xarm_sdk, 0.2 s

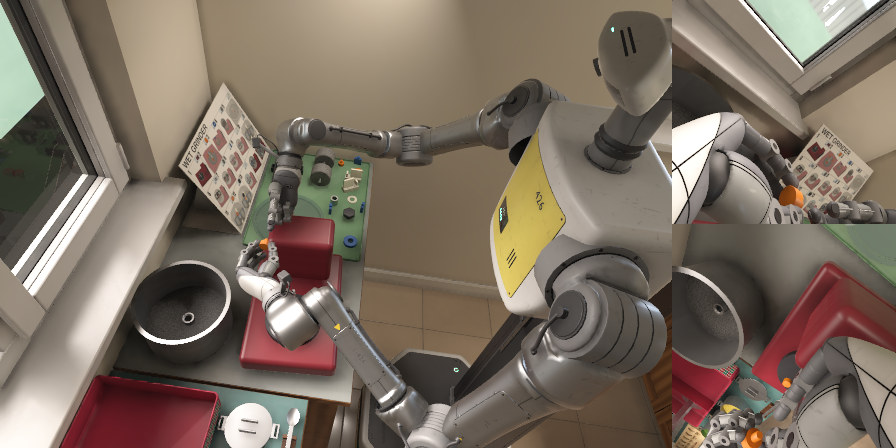R 603 -118 293, 0 100 -2, 0 -2 -100, 2, tips 16 37 134, 18 62 135, 7 48 68, -11 46 61. L 604 -46 291, -3 -99 -15, -96 -1 26, 14, tips 16 -35 134, 25 -66 136, 7 -65 135, -11 -61 131. Base. Camera 433 550 1101, 2 -65 -76, -99 -12 8
right.set_servo_cartesian([603.0, -118.4, 292.7, -91.2, -0.2, -0.1])
right.set_gripper_position(18)
right.move_thumb(16.3, 36.8, 133.7)
right.move_index(18.0, 62.1, 135.2)
right.move_middle(7.3, 48.3, 68.5)
right.move_ring(-10.6, 46.4, 60.9)
left.set_servo_cartesian([604.0, -45.8, 291.4, 119.6, -72.5, -30.0])
left.set_gripper_position(115)
left.move_thumb(16.1, -35.4, 134.1)
left.move_index(25.3, -66.1, 135.6)
left.move_middle(6.7, -65.4, 135.0)
left.move_ring(-11.1, -60.9, 131.4)
base.move(0.0, 0.0, 0.0)

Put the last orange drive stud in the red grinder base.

right.set_servo_cartesian([594.3, -174.6, 293.0, -96.5, -0.5, 0.9])
right.set_gripper_position(95)
right.move_thumb(15.4, 30.5, 133.6)
right.move_index(17.2, 69.9, 135.4)
right.move_middle(7.3, 47.3, 72.5)
right.move_ring(-10.6, 43.4, 67.9)
left.set_servo_cartesian([602.7, -32.8, 290.1, 133.1, -70.5, -43.8])
left.set_gripper_position(1)
left.move_thumb(17.0, -49.3, 130.2)
left.move_index(23.7, -56.1, 132.5)
left.move_middle(6.6, -63.2, 134.1)
left.move_ring(-11.1, -61.7, 131.4)
base.move(0.1, 0.1, 0.0)
